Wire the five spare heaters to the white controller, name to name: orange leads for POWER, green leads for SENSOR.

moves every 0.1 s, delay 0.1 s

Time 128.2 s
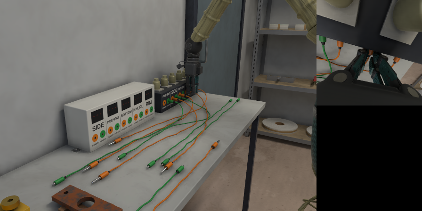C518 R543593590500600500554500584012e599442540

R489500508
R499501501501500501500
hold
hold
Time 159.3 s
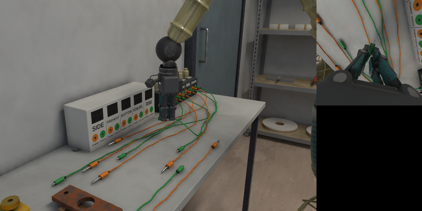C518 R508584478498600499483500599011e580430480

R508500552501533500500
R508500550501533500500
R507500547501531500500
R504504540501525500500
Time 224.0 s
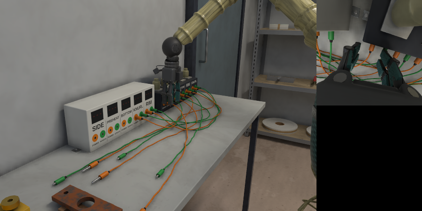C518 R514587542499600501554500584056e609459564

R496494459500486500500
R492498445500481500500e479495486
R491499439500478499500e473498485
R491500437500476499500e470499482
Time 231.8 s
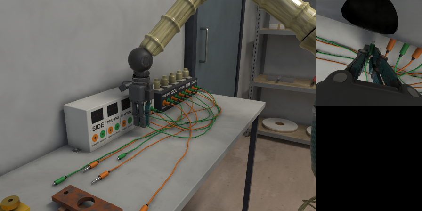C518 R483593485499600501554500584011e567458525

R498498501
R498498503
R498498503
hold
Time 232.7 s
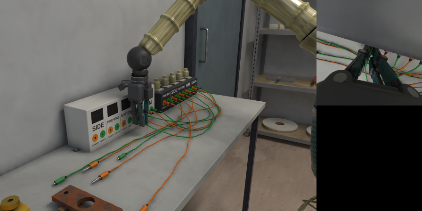C518 R482592486499600501554500584011e567458526

R497499502e500503503
R496500503e499504504
R495500504e499503502
R495500503e498502501
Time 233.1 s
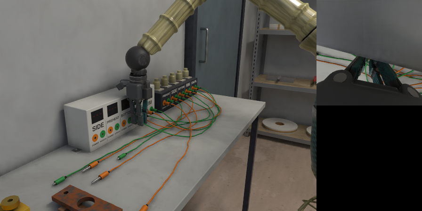C518 R481592488499600501554500584011e566460527

R495500503e499502501
R494499504e499501500
R493499504e499501500
R493499504
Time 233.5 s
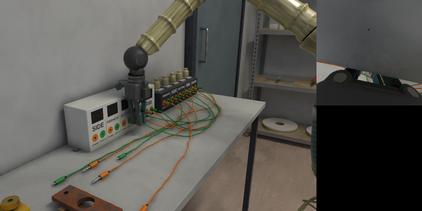C518 R480592488500600501554500584011e566461528

R493499504
R493499505
R493499505501500502500
R493499504
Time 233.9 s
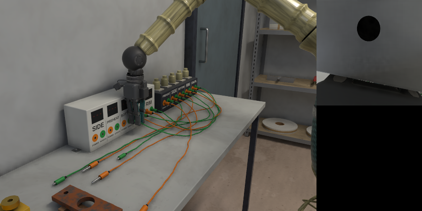C518 R478592489500600501554500584011e565462528

R492499505
hold
R491499506
R499500501500500501500
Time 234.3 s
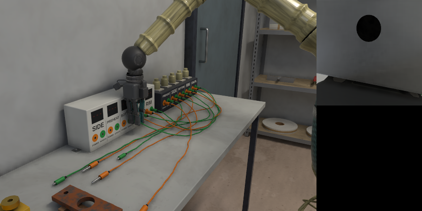C518 R478592489500600501554500584011e565462528

hold
R499500501501500501500
hold
hold
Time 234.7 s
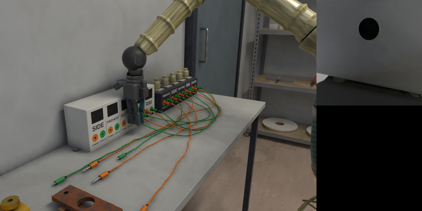C518 R478592489499600500554500584011e565462528

hold
R499498501501500501500
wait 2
R499498502501501501513
hold
R499497501
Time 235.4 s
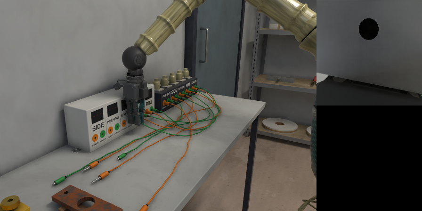C518 R478592489499600501554500584012e565461528

hold
R500498499
R501496499
R504488497
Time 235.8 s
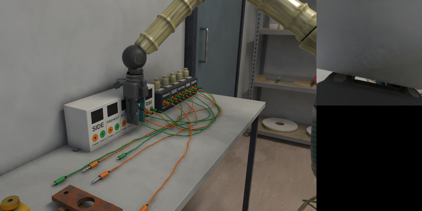C518 R478591490499600501555500584024e566460527

R506481494500499500500
R503481490500495500500
R498486485500490500500e502498500
R490494478500483500500e493506498
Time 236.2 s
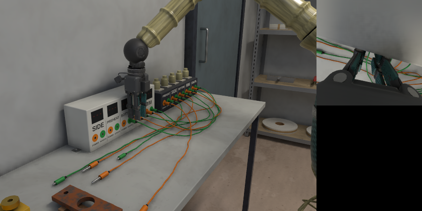C518 R480585487498600501552500585024e569456526

R484498470500477500500e485513494
R480500463501472500500e479517491
R478500461501469500500
R477501460500468500500
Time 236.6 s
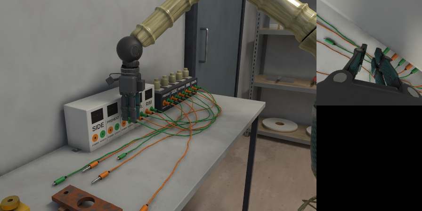C518 R474583475498600501522499598024e563461524

R477501459500467500532
R477500459500467500500e477523486
R478500460500468500500e478524486
R478501460500468500500e478523483
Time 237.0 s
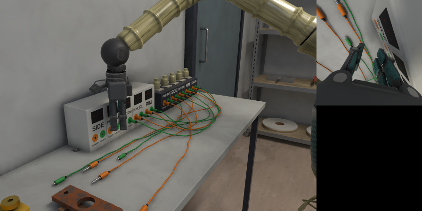C518 R464583457498600501472498596050e553470517

R478501461500468500500
R480501463499470500500
R482502467499474500500
R486507476500480501500
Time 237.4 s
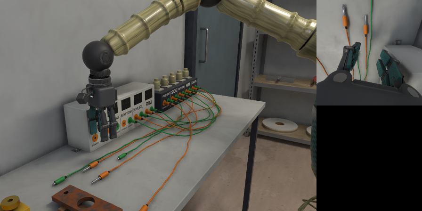C518 R456583440499600500431499573056e544480508

R490513483500486501500e489517490
R495515491500493501500e493514496
R499515497e496510499
R500510500
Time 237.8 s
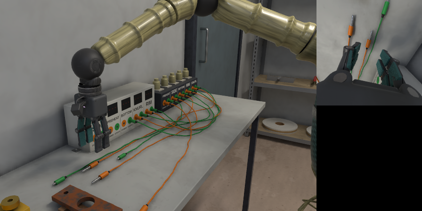C518 R451588432498600500417499555056e539487503

R501505500
R501502500
hold
hold
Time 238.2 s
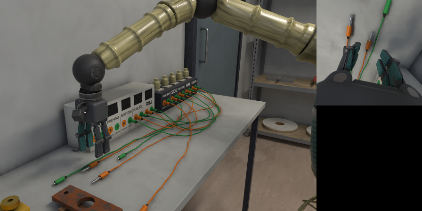C518 R451591432498600500417498555056e538488503

R502507500500500500463
R504515499
R504520499
R503519500500501500500
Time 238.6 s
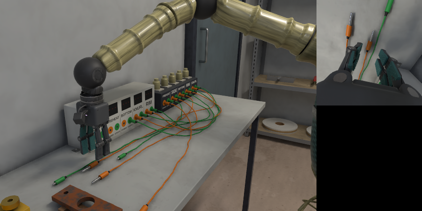C518 R452594431498600500417498555037e538489503

R502514500
R501508499
R503504497
R506501496
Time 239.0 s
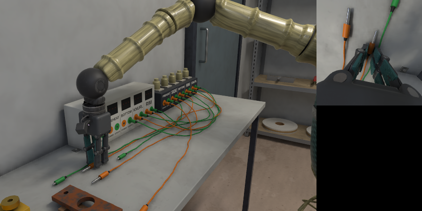C518 R453601431498600499417499556019e537492502

R507501495e500501502
R505502497e500502503
R501505499
R500508500
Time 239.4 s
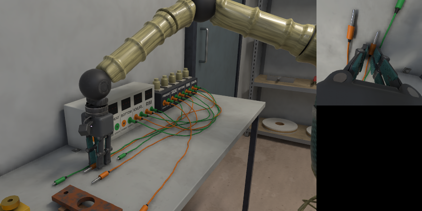C518 R455601430497600500417498556019e537491502

R500508500499500499481
hold
hold
hold
